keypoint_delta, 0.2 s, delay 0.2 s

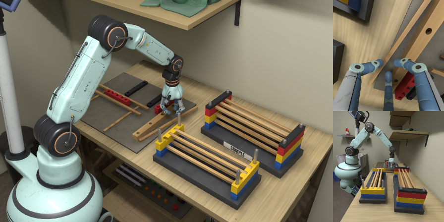R -6 966 1239, 1 100 1, -68 0 74, 28, tips 0 -22 146, 19 11 146, -19 11 146. Base. Camera 1033, -2 61 79, 100 4 0

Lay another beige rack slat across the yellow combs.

R476498479501500493497500502t500499500i500500500m500500500 B500500500
